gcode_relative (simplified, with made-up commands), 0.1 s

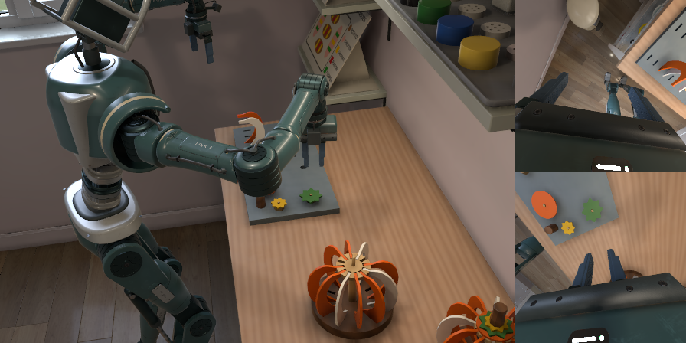R 435 -337 1063, 0 0 -100, 84 -54 0, 27. L 453 344 1106, 0 0 -100, 0 -100 0, 110. Base. Camera -226 -1319 1902, 37 72 -59, 86 -50 -7

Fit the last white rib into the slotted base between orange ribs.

T1 G91 G1 X2.3 Y24.9 Z-2.4 A0.0 B0.1 C7.6 S26.8
